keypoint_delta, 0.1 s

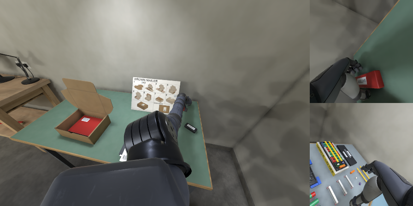R 390 473 -402, 17 98 5, 95 -18 25, 94, tips 16 -8 124, 21 100 126, 4 102 125, -12 103 122, -28 102 104. L 288 656 767, -14 85 51, -97 -3 -22, 66, tips 15 -6 124, 21 -87 126, 4 -87 125, -12 -88 122, -28 -90 109. Base. Head 83 39. Camera 1495, 0 63 77, 100 0 0

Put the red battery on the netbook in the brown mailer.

R500500500496501498504499501t500499500i500501500r500500500l499500500 L500499500505501501496501499t500497500i500501500m500502500r500503500l500502500 B500500500 E500500
